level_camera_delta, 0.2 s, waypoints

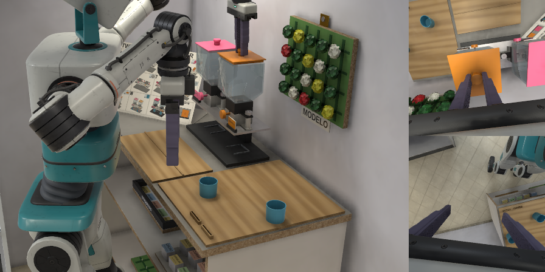R -58 527 1142, 0 100 0, -3 0 100, 128. L 136 518 1899, 5 100 3, -40 0 92, 26. Base. Camera 908, 1 40 92, 100 -2 0

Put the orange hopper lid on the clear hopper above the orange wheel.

R500500500 L500500500500500500474 B500500500
